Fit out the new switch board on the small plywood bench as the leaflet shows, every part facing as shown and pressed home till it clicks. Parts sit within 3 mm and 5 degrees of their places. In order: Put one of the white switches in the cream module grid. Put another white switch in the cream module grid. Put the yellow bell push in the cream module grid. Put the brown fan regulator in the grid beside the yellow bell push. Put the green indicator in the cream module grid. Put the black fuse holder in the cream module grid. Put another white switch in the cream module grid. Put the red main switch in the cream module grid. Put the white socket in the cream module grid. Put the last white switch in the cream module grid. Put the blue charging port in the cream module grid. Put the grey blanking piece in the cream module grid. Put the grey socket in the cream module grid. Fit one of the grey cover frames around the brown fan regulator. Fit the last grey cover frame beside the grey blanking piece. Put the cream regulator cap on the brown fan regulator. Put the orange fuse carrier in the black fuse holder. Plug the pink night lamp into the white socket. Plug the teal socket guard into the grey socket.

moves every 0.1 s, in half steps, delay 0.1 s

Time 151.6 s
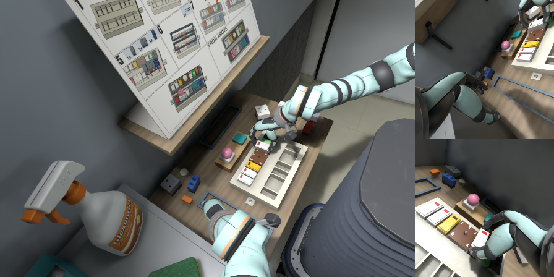C552 R526651352495597478417509556040t513512605i517564605m503564605e614619382 L492638290500600500559500419050t513492604i517429606m504429605e511556208

R513504508490498521500
R511506506494500513500
R508504501497500508500
hold
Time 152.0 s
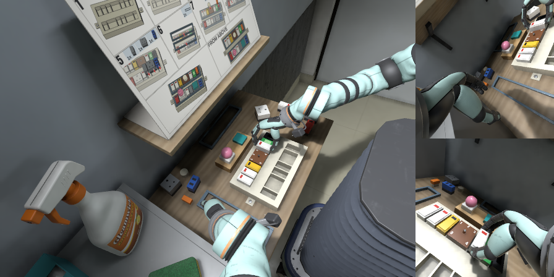C552 R528653353483594472416501555040t513512605i517564605m503564605e622620385 L492638290500600500559500419050t513492604i517429606m504429605e511556208

R504500501500500502500
hold
hold
R502502500t503534489i500480494m501488496
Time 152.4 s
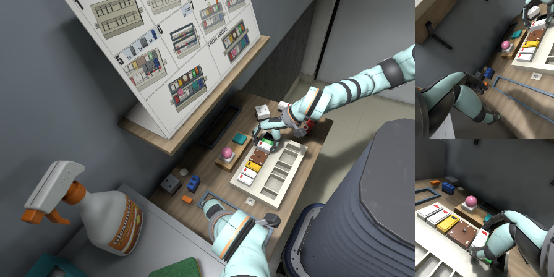C552 R528653353481594471416500555040t513512605i517564605m503564605e623620385 L492638290500600500559500419050t513492604i517429606m504429605e511556208

R502506500t504543483i500474491m501485495
R502510500t504543482i499473491
R502512500t504544482i499472491m500483495
R502510500
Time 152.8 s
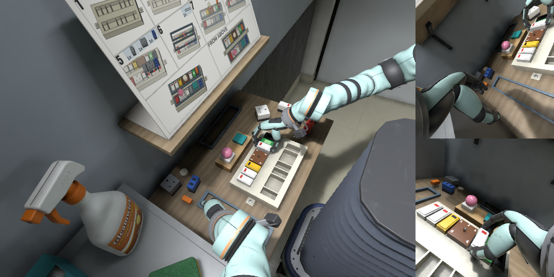C552 R528654353481594471416500555039t514513605i518563605m504564605e624621385 L492638290500600500559500419050t513492604i517429606m504429605e511556208

R502510500
R502514500
R502518500
R500520500
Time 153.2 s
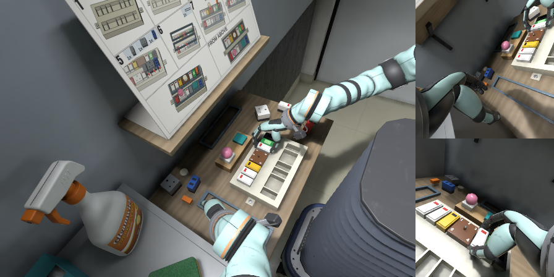C552 R528655353480594471416499555038t514512605i521563605m504563605e624621385 L492638290500600500559500419050t513492604i517429606m504429605e511556208

R500522500
R502518498
R502518498
R502514498e497498504
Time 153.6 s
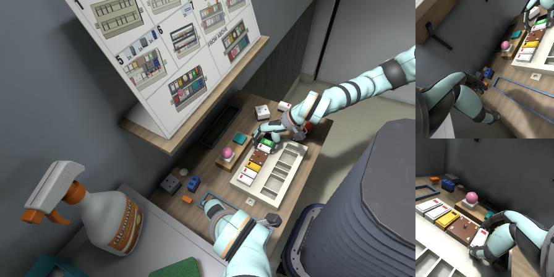C552 R528657353480594472416499555039t515512605i521562605m504563604e624621385 L492638290500600500559500419050t513492604i517429606m504429605e511556208

R502510498
R500504498
R502500498
R502500498
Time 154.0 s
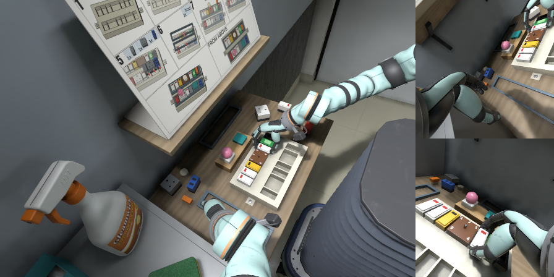C552 R528657353480594472416499555039t514512605i521562605m504563604e624620385 L492638290500600500559500419050t513492604i517429606m504429605e511556208

hold
R502500498
hold
Rt503542484i496475491m500486496
Rt501520496i498488497m500493498
R502498498t500499500i501500500m500500501
Ri502501500m500501500
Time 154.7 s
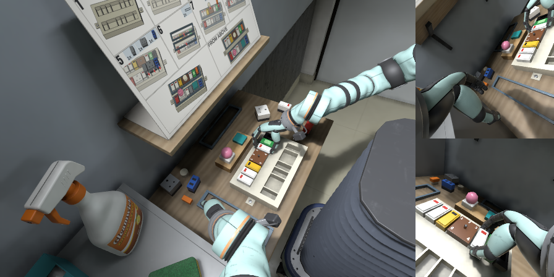C552 R528656353481594472416499555039t514511605i519563605m504563605e624620385 L492638290500600500559500419050t513492604i517429606m504429605e511556208

R502496498t500499500i501501500m500501500
R502496498t500499500i501502500m500502500
R502494500t501497500i501503500m500504500
R502490500t500494499i499507500m500509500
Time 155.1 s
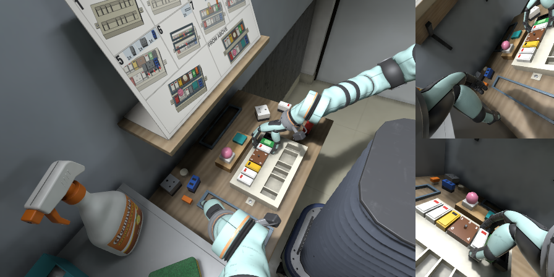C552 R528656353481594471416500555044t514509605i521565605m504565605e624621385 L492638290500600500559500419050t513492604i517429606m504429605e511556208

R502484502t499497500i497505500m500507500
R504478503t499500500m500502500
R504472503t499502500i498500500m500498500
R502476502t499503500
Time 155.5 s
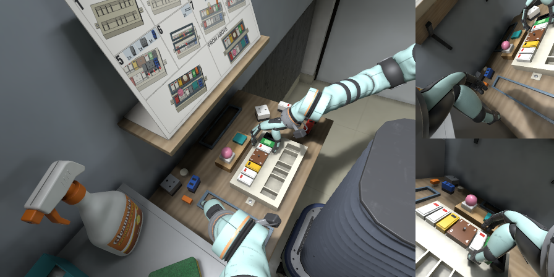C552 R528653353481594471416500555054t513505604i519571605m504573605e623620386 L492638290500600500559500419050t513492604i517429606m504429605e511556208

R502484500
hold
hold
R515496507504500501500t500501500i499499500
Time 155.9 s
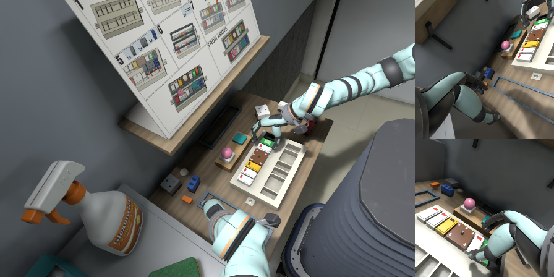C552 R528650353481594471416500555051t513507604i518571605m504571605e623620386 L492638290500600500559500419050t513492604i517429606m504429605e511556208

R530496513507502497500t500506500i499495500m499495500
R545496522507502493500t500505500i500495500
R558498528510502492500t500505500i500495500m500495500e539496519
R573498537514504490500t500504500i500495500m500495500e551494523
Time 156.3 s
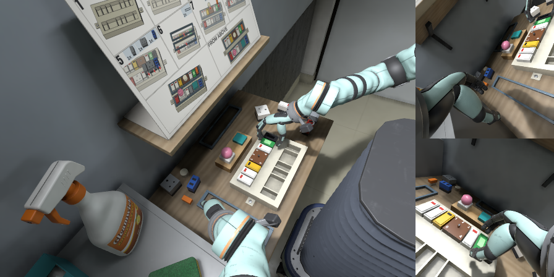C552 R534650356483595475417500555043t513511605i518567605m503567605e627620387 L492638290500600500558500419050t513492604i517429606m504429605e511556208

R584498541516504489500t500504500i500495500m500495500e562494519
R590498544519504487500t500504500e564492517
R588498544519504487500t501509499i500493499m500497500e564490517
R581500539517504487500t500501500i500499500m500500501e558488514
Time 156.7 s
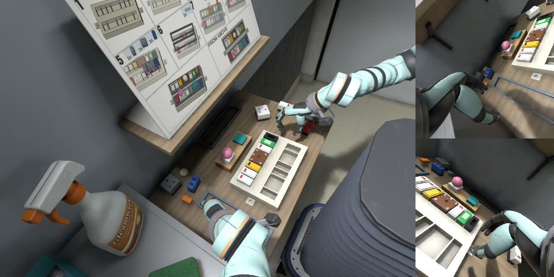C552 R551650365490599487418499558033t513516605i518561605m503561605e641619392 L492638290500600500559500419050t513492604i517429606m504429605e511556208

R571500535514504488500t500499500i500501500e553486511
R556506528512504490500m500501500e543486510
R541512521507502493500
R524512512505502495500
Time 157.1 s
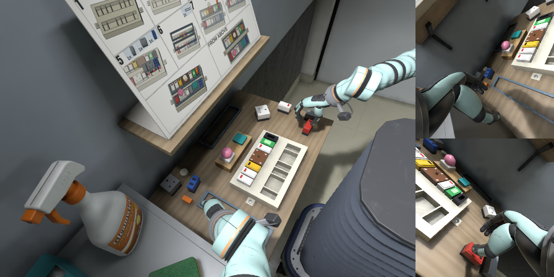C552 R566651373497600498420499560031t513518604i518560605m503561606e653616395 L492638290500600500559500419050t513492604i517429606m504429605e511556208

R511510504
hold
hold
hold
